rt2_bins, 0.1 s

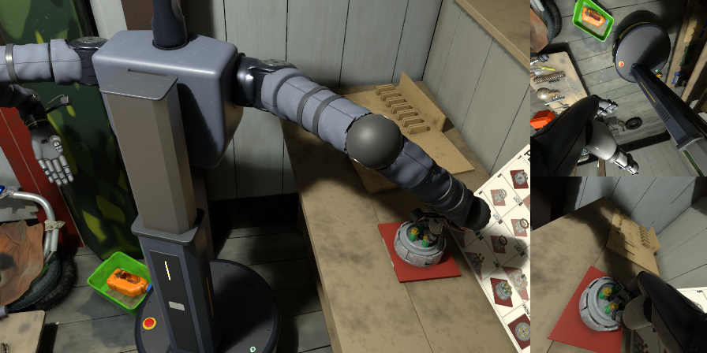R 18 -638 895, 0 0 -100, 97 24 0, 1, tips 15 35 124, 16 58 125, 7 45 63, -10 43 56, -22 42 51. L 11 377 912, -63 -77 -9, -1 -11 99, 96, tips 15 12 123, 21 -106 124, 4 -106 125, -13 -107 122, -28 -104 102. Base. Camera -803 -437 1798, 70 19 -69, 25 -97 -1

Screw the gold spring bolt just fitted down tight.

0 128 128 128 129 128 130 255 126 123 130 127 132 130 128 128 128 128 128 128 128 128 128 128 128 128 128 128 128 0 128 128 128 128 128 128 128 128 128 128 128 128 128 128 128 128 128 128
